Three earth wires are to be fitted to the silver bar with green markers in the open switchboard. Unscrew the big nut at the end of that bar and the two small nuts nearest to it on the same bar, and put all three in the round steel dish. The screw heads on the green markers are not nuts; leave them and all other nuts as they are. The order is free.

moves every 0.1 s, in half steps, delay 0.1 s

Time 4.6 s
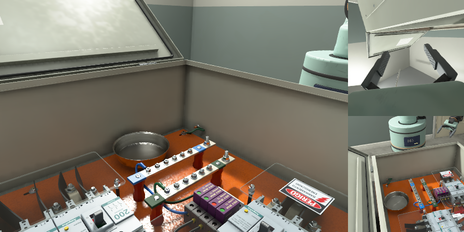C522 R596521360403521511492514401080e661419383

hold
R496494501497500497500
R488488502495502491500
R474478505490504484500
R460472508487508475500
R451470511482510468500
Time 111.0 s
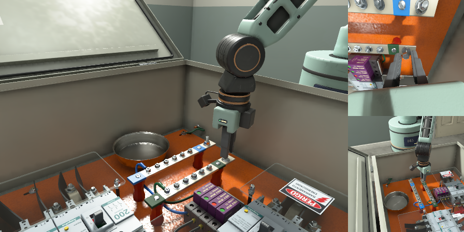C522 R533578370500600500570500571020e598450385

R501500502500536500500
R501500502500506500500
R501498502500456500500
R500498500500410500500
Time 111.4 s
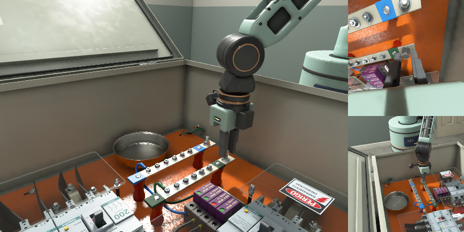C522 R534578371500600500577500564013e598451384

R500498500500372500500e474482533
R500498500500356500500
R500498500500350500495
R500498500498348501504
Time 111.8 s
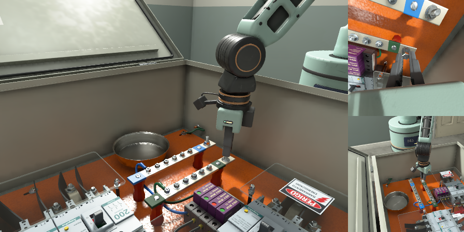C522 R534578371500600500516500599012e594448390

R500498500498348501500
R500498500499348498500
R499498498500348500500
R499498498500348500500
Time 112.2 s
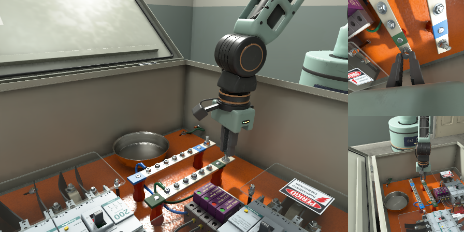C522 R534578371500600500439500579012e588446398

R499498498498350501500
R501498497499350498500
R501498497499350498500e467498546
R501498497500348500500
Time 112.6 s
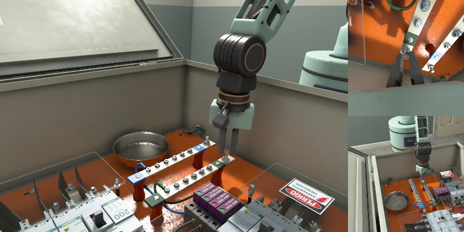C522 R533578371500600500400500510012e582445405

R501498497500348500500
R501498497500348500500
R501498497499348498500
R501498497499348498500
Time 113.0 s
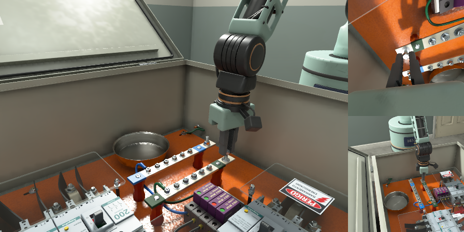C522 R533578371500600501425500433012e577445412

R501498497499348498500
R502498499499356498500
R502498499500388500500
R502498499498426501510
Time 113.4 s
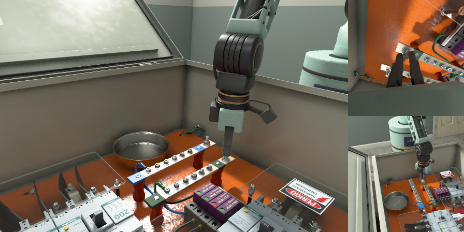C522 R533578371500600501493501400012e572448420

R502498499498460501507
hold
hold
hold
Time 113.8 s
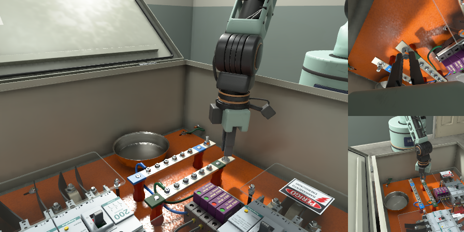C522 R533578370500600500511500401020e571448422

hold
hold
hold
R502500499502546499500
R502500499502592499500
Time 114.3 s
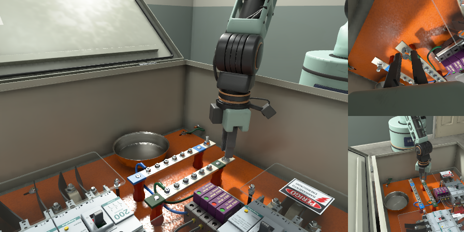C522 R533578371500600500508500400020e571448422

R502498499500632500500e531484451
R500498500500646500500
R499498503500650500500
R500498500500652500500
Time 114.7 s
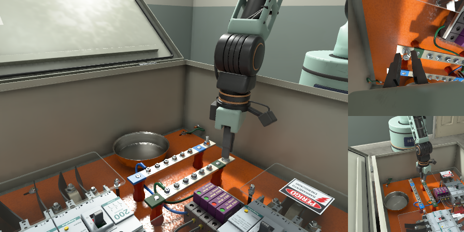C522 R534578371500600500439500421020e576446414

R500498500500652500500
R500498500500652500500
R500498500500652500500
R500498500500652500500
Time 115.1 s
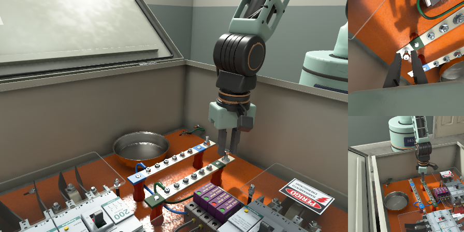C522 R534578371500600500400500491020e581445407

R500498500500652500500
R500498500502652499500
R500500500502652499500
R500500500502652499500e542510445
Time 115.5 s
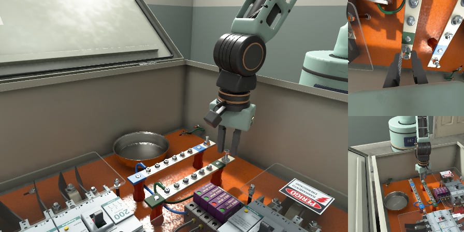C522 R534578371501600500426500567020e586445400

R500500500501652502500
R500498500501652502500
R500498500501652502500
R500498500500652500500
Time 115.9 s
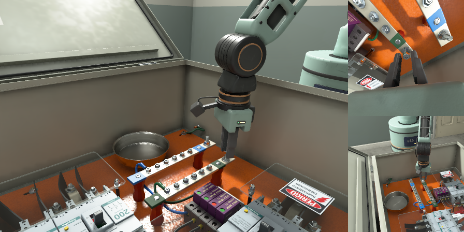C522 R534578371500600500499500600020e593447391

R500498500500652500500
R500500500500644500500
R500500500500612500500
R500498500500574500489
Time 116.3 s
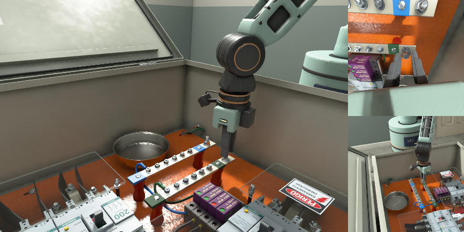C522 R534578370500600500570500572020e598450385

hold
R501498502500506500500
R501500502500458500500
R500500500500410500500
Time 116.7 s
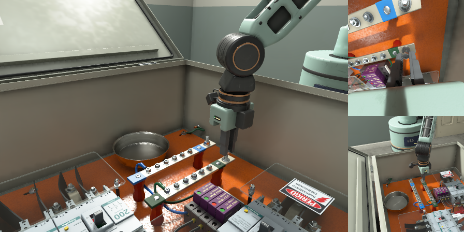C522 R533578371500600500577500564013e598451384

R500500500500372500500
R500500500500356500495e469480539
R500500500500350500504
R500500500500350500500
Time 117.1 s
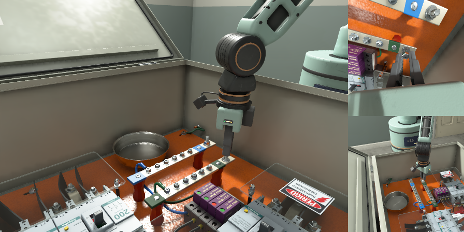C522 R534578371500600500516500599012e594448390

R500500500500348500500
R500500500500348500500
R499500498500348500500
R499500498499348498500
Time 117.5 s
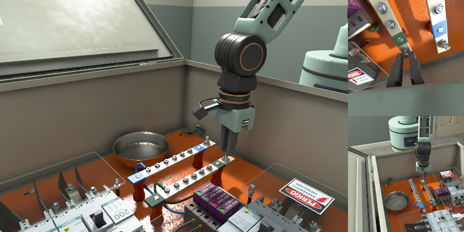C522 R534578371500600501439499579012e588445397

R499500498499348498500
R501500497497348499500
R501500497498348501500e467498546
R501498497498350501500
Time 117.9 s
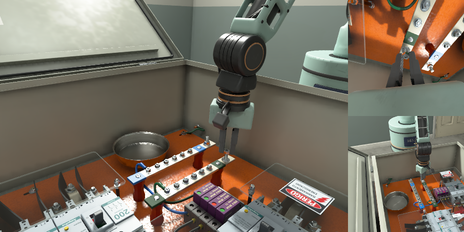C522 R533578371500600500400500509012e582444405

R501498497500350500500
R501498497499350498500
R501498497499348498500
R501500497499348498500
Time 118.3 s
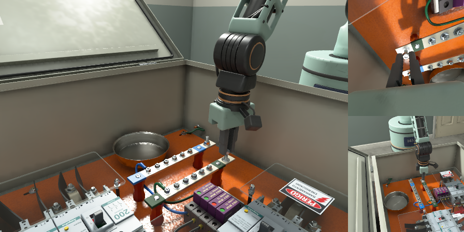C522 R533578371500600501425500434012e577445413

R501500497498348501500
R502498499498354501500
R502498499500386500500
R502498499500424500510
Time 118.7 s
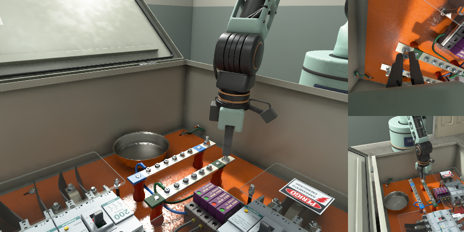C522 R533578371500600500494500400012e572447420

R502500499500462500507
hold
R503500501
hold
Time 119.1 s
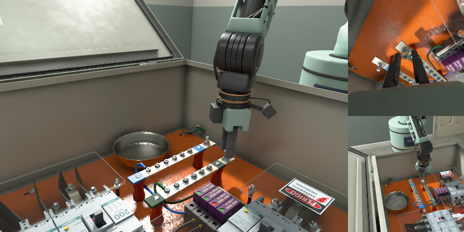C522 R533578371500600500510500401022e571448422

hold
hold
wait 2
R500500500500546500500
R500500500500590500500
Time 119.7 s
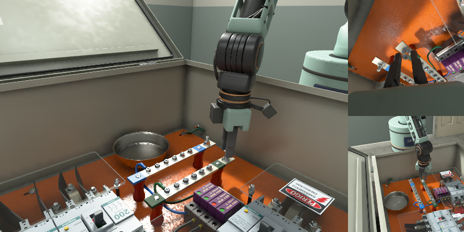C522 R534578371500600500510500400019e572447422

R500498500500630500500e529486451
R500498500500646500500
R500498500500650500500
R500498500500652500500
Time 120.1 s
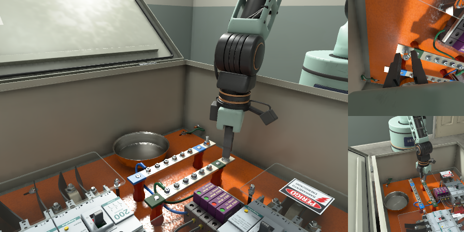C522 R534578371500600500447500415019e576445414

R500498500500652500500
R500498500500652500500
R500498500500652500500
R500498500500652500500
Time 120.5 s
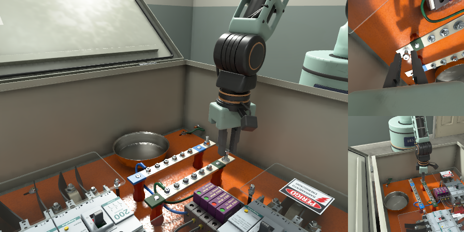C522 R534578371500600500404500471019e580445409

R500498500500652500500
R500498500500652500500
R500500500500652500500e540508445
R500500500500652500500
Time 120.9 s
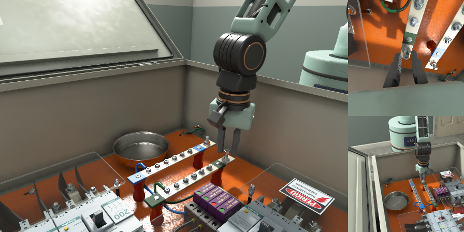C522 R533578371500600500420500559019e587445399

R500500500500652500500
R500500500500652500500
R500498500502652499500
R500498500502650499500
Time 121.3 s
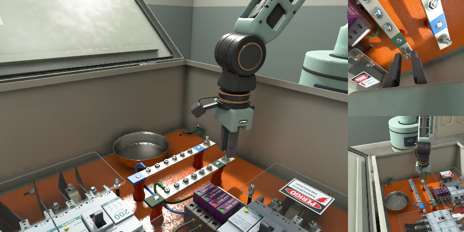C522 R533578371500600500489500599019e593447391

R500498500500650500500
R501500502500644500500
R500500500501614502500
R500498500500576500489
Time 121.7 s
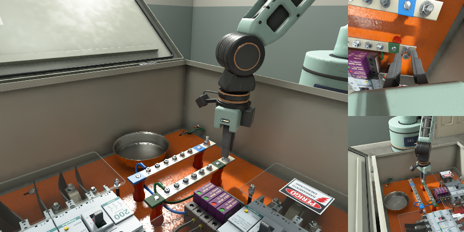C522 R534578371500600500556500583019e597449386

hold
R499498503500506500500
R500500500500456500500
R500498500500408500500
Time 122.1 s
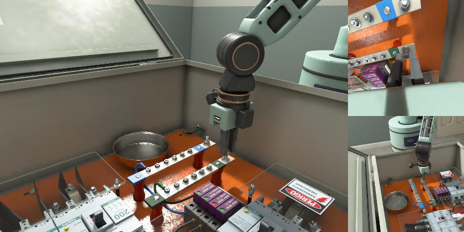C522 R533578371500600500579500561013e598451384

R500498500500372500500
R500498500500356500495
R500498500500352500504e469482539
R500498500500350500500
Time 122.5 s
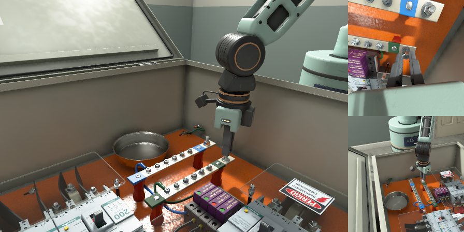C522 R533578371500600500526500597012e594447390

R500498500500348500500
R500498500498348501500
R500498500497348499500
R502498499499348498500
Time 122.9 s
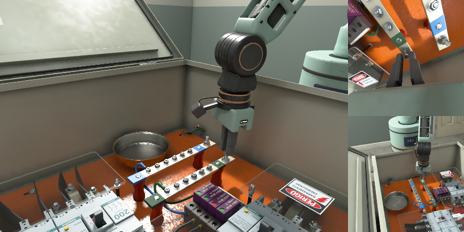C522 R533578371500600500447500585012e588445397

R502498499500348500500
R502498499500348500500
R501498497500350500500
R501498497499350498500
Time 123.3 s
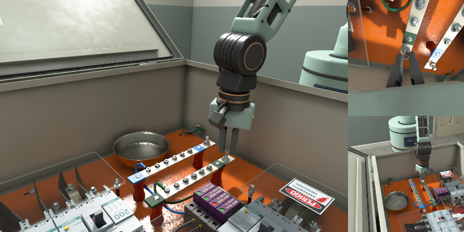C522 R533578371500600500402500519012e583444405

R501498497499350498500
R501498497497348499500
R501498497498348501500e470506547
R502498499498348501500
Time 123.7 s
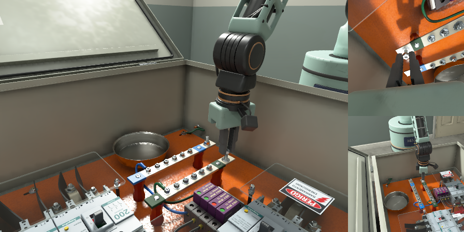C522 R533578371500600500419500442012e577445413

R502498499500348500500
R502498499499356498500
R502498499499386498500
R502498499499426498510
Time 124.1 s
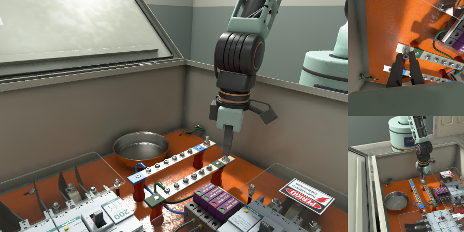C522 R533578371500600500486500401012e573447420

R502498499500462500507
R502498499500484500500
hold
hold
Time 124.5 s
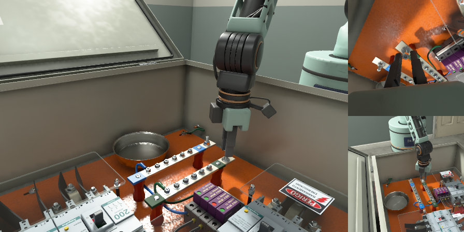C522 R533577370500600500510500401022e572447422

hold
hold
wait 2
R500500500500546500500
R500500500500592500500
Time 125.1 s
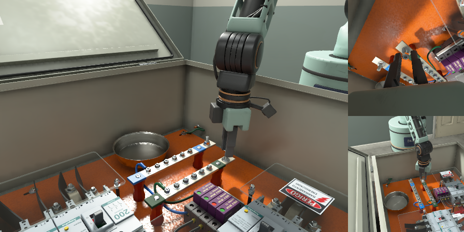C522 R533577371500600500510500401019e572447421

R500500500500630500500
R500498500500646500500
R500498500500650500500
R500498500500652500500
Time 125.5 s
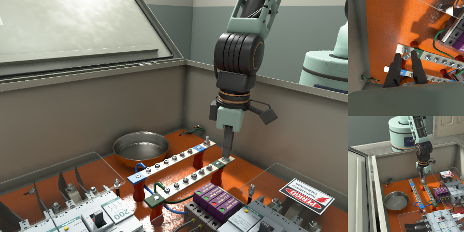C522 R533578371500600500447500415019e576445415

R500498500500652500500e537492444
R500498500500652500500
R500498500500652500500
R500498500502652499500
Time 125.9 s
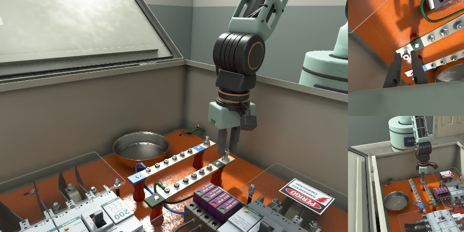C522 R534578371500600500402500481019e582444407

R500498500502652499500
R500498500502652499500
R502500499501652502500
R500500500501652502500
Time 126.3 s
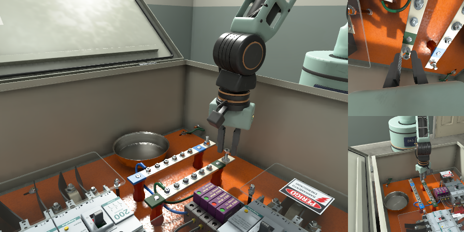C522 R534577371501600500420501560019e587445399

R500500500501650502500
R500498500500650500500
R500498500500650500500
R500498500500652500500
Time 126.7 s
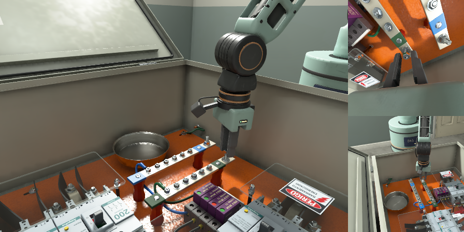C522 R533578371500600500489500599019e593447392

R500500500500652500500
R500500500500646500500
R500500500500614500500e531520463
R500498500500576500489
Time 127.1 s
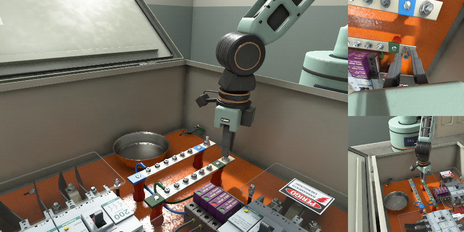C522 R534578371500600500564500577019e598450385

hold
R501500502500506500500
R502500499500456500500
R500500500500408500500
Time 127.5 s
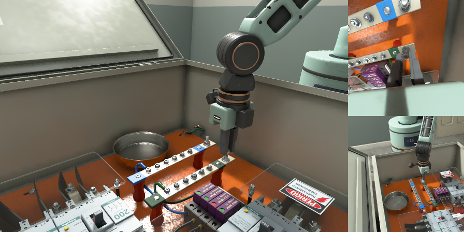C522 R533577371500600500579500561013e599451384

R500498500500372500500
R500498500500356500495
R500498500500350500504
R500498500500350500500
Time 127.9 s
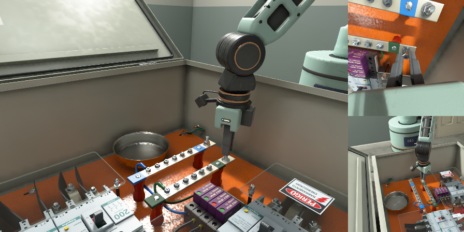C522 R533577371500600500526500596012e594447390

R500498500500348500500
R500498500500348500500
R500498500500348500500
R502498499500348500500
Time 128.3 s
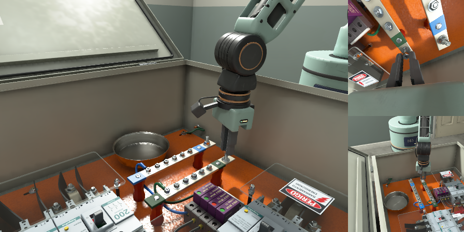C522 R533577371500600500456500590012e590446395

R502498499499348498500e467494546
R502498499499348498500
R501498497499350498500
R501498497497350499500
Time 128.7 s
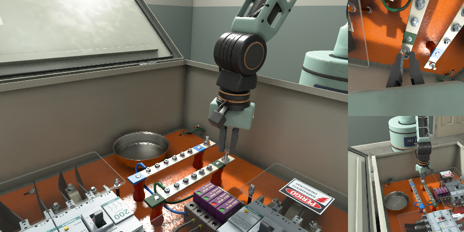C522 R533577371500600501402500519012e583444405

R501498497497350499500
R501498497498348501500
R502498499500348500500
R502498499500348500500
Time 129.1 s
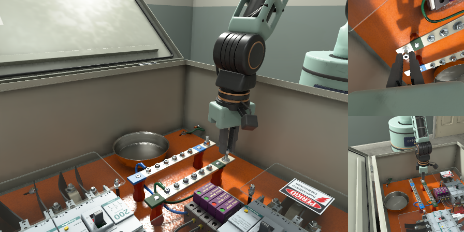C522 R533577371500600500419500442012e578445413

R502498499500348500500
R502498499499356498500
R502498499499386498500
R502498499499426498510
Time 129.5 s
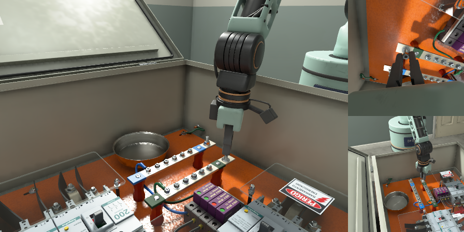C522 R533577371500600500486500401012e572447420

R502498499500462500507
R502498499500484500500
hold
hold
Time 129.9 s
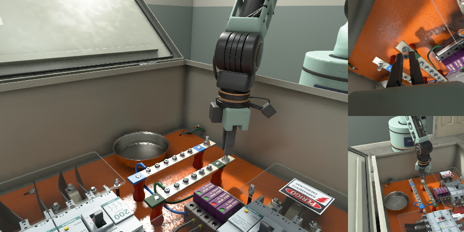C522 R533577371500600500510500401017e572447422

hold
hold
hold
R500500500500546500500e512492481
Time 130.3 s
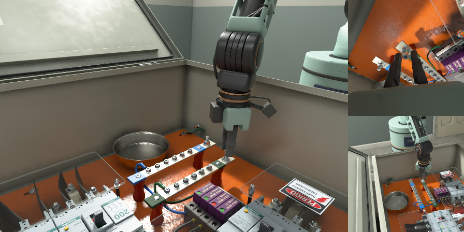C522 R534577371500600500510500401020e572447422

R500500500500592500500
R500500500500630500500
R500498500500646500500
R498498501500650500500
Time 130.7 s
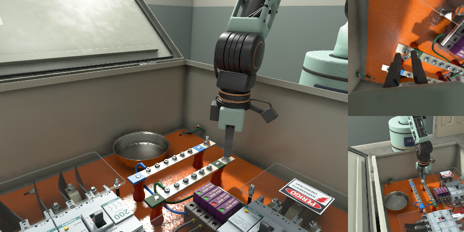C522 R533577371500600500456500410020e575446416

R500498500500652500500
R500500500501652502500
R500500500501652502500
R500498500500652500500
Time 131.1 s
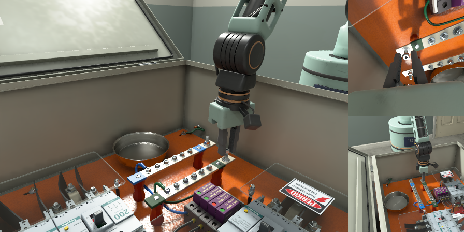C522 R534578371500600500404500471020e580444409

R500498500500652500500e538500446
R500498500500652500500
R500498500500652500500
R500498500500652500500
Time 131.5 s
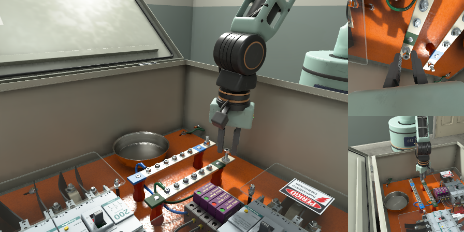C522 R534577370500600500409500542020e584444403

R501498502500652500500
R502500499500650500500
R502500499500650500500
R500500500500652500500
